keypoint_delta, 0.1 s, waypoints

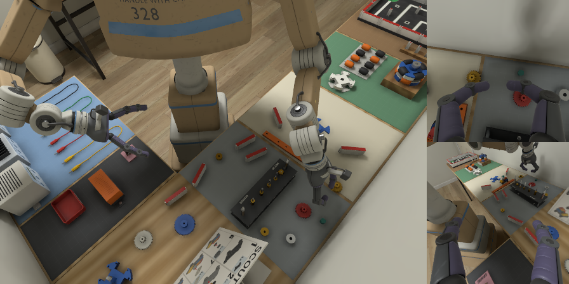R -250 627 430, 82 55 18, 11 16 -98, 126, tips 0 -74 146, 0 74 147. L 281 794 288, 42 87 -27, -55 1 -83, 27, tips 0 22 130, 0 -21 130. Base. Camera 865, -7 85 52, 100 8 0

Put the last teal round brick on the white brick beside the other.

R499499503500501500500500500 L500499503495499495501499503t500501501i500499500 B513493479
